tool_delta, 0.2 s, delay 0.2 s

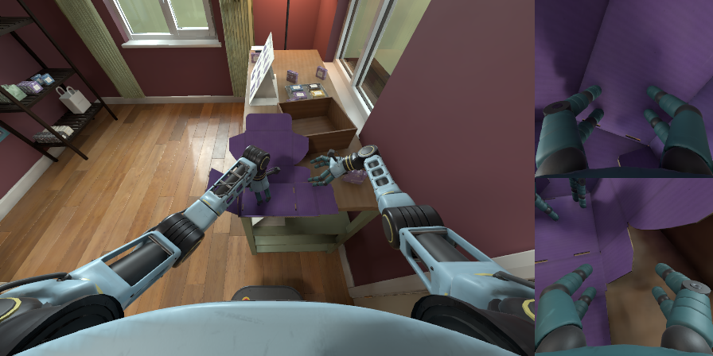R 204 617 469, -73 66 19, 24 -2 97, 82, tips 18 -49 131, 19 49 131, -19 49 131, -19 -49 131. L -35 640 375, 0 100 0, 45 0 -89, 59, tips 19 38 131, 19 -37 131, -19 -37 131, -19 37 131. Base. Head 0 54. Camera 1477, 0 81 58, 100 0 0

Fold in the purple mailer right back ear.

R511478512504502500499t500500500i500500500m500500500r500500500 L499500510500499500499t500500500i500499500m500499500r500502500 B500500500
